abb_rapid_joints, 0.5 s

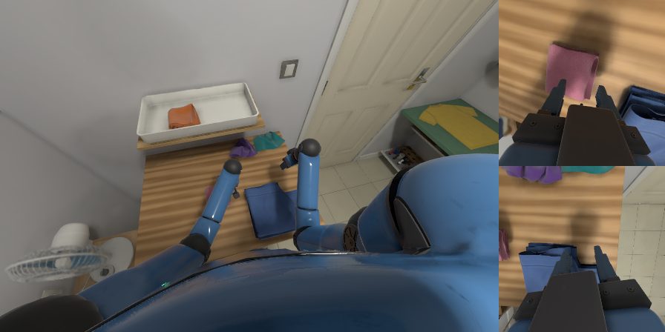R joints 19 4 117 10 -103 -25, 491 -316 943, 33 6 -94, 18 -98 0, 47. L joints -34 18 80 -15 -102 31, 488 10 841, 9 25 -96, 1 -97 -25, 59. Torso joints 716. Base. Camera 98 -18 1629, 53 -14 -84, -26 -97 0
T_ROB_R: MoveAbsJ [18.8,4.3,116.8,9.7,-103.4,-25.3], vmax, fine, tool0;
T_ROB_R: g_MoveTo 46.6;
T_ROB_L: MoveAbsJ [-33.9,18.2,80.3,-15.1,-102.0,30.9], vmax, fine, tool0;
T_ROB_L: g_MoveTo 58.7;
Set_torso [715.8];
Set_base [0.0,0.0,0.0];

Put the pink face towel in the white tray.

T_ROB_R: MoveAbsJ [18.7,4.3,116.8,9.7,-103.4,-25.3], vmax, fine, tool0;
T_ROB_L: MoveAbsJ [-32.5,17.1,80.6,-12.7,-99.9,30.1], vmax, fine, tool0;
T_ROB_L: g_MoveTo 61.7;
Set_base [0.0,0.2,0.0];
